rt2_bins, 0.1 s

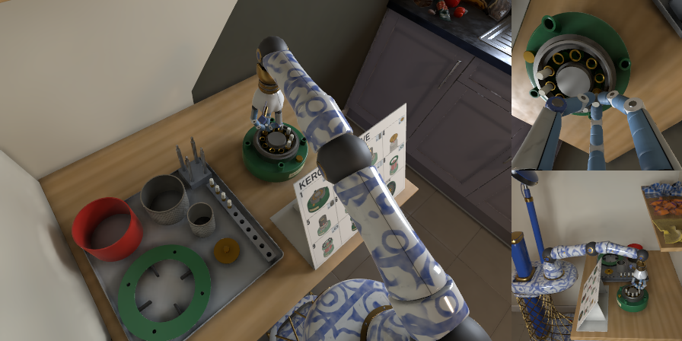R 685 -158 974, -3 -1 -100, 98 17 -3, 7, tips 0 -11 145, 9 5 146, -10 6 145. Base. Camera 264 264 1636, 39 -37 -84, -62 -78 5

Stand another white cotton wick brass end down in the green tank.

0 128 128 126 128 128 128 255 128 128 128 128 128 128 128 128 128 128 128 128
